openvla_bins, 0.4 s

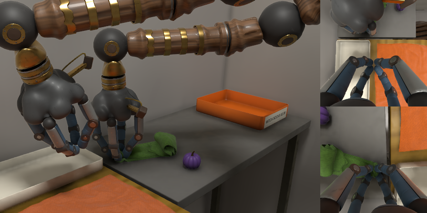R -108 120 936, 3 93 35, -100 0 8, 11, tips 0 -15 180, 15 1 180, 1 16 179, -15 0 180. L -186 81 768, 22 77 60, 97 -22 -7, 10, tips 0 16 177, 15 0 176, 0 -14 176, -15 1 176. Base. Camera 430, 4 -95 -31

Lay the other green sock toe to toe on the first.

134 107 125 120 127 141 0 128 137 122 116 128 118 128 116 118 140 129 118 128 128 128 128 128 128 0 128 120 124 117 129 123 127 139 122 139 127 123 128 128 128
